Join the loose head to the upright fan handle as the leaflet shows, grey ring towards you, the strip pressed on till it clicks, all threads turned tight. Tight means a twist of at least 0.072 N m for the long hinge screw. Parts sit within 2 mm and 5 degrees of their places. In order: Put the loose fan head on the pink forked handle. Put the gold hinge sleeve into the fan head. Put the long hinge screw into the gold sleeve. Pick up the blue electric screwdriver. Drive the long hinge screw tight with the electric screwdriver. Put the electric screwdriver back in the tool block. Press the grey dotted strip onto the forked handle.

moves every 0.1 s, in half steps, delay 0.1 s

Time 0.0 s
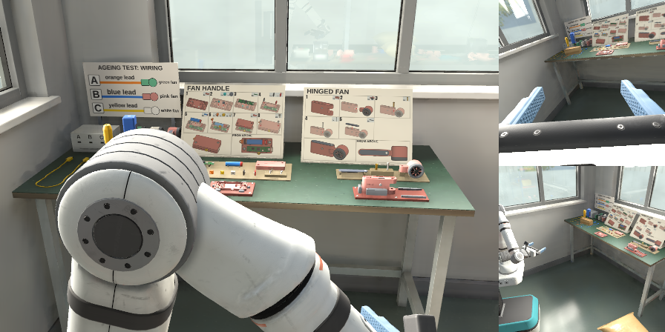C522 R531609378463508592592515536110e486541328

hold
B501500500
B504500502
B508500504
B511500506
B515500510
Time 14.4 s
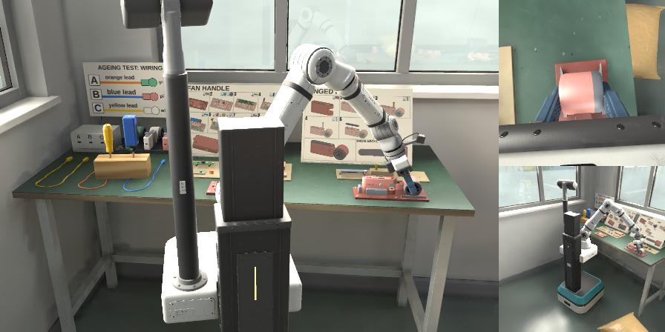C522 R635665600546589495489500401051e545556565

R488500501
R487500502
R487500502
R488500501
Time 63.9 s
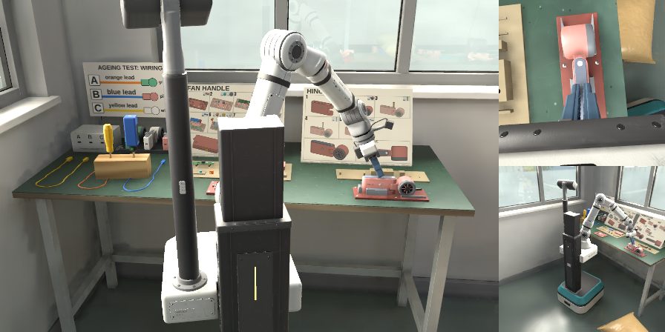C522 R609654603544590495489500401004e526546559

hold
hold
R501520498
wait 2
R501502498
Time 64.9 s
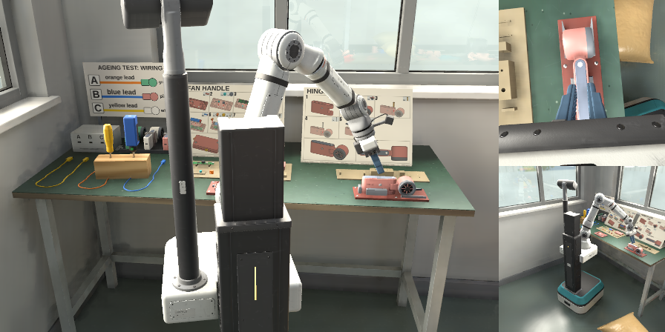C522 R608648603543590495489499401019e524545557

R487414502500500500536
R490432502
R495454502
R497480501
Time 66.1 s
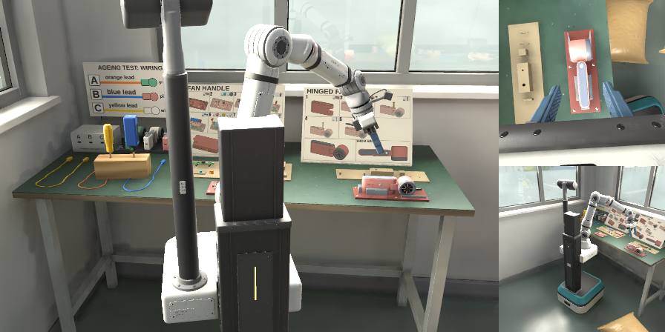C522 R606631603543590495489500401059e515542551

done
